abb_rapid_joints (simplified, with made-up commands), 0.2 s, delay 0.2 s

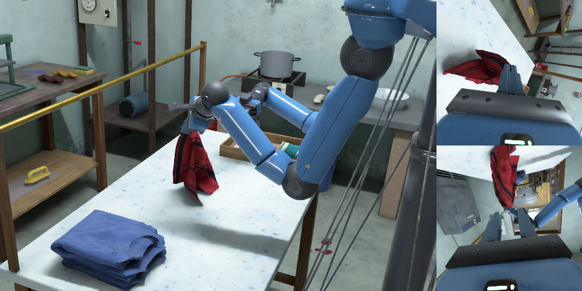R joints 18 11 96 80 -101 -75, 515 -130 191, 17 96 -21, -98 17 0, 36. L joints -3 12 121 24 -92 -136, 578 97 222, 58 -43 -69, 29 -69 67, 2. Torso joints 670. Base. Camera -20 1340 759, 34 -86 -39, -92 -39 5
T_ROB_R: MoveAbsJ [18.0,10.5,96.0,80.3,-101.1,-75.0], v10, fine, tool0;
T_ROB_R: g_MoveTo 36.5;
T_ROB_L: MoveAbsJ [-3.4,12.2,120.8,23.6,-91.9,-135.9], v10, fine, tool0;
T_ROB_L: g_MoveTo 1.9;
Set_torso [670.5];
Set_base [0.0,0.0,0.0];

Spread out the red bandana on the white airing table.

T_ROB_L: MoveAbsJ [-1.4,12.1,124.9,31.0,-89.5,-144.6], v150, fine, tool0;
T_ROB_L: g_MoveTo 0.0;
Set_base [0.0,0.1,0.0];
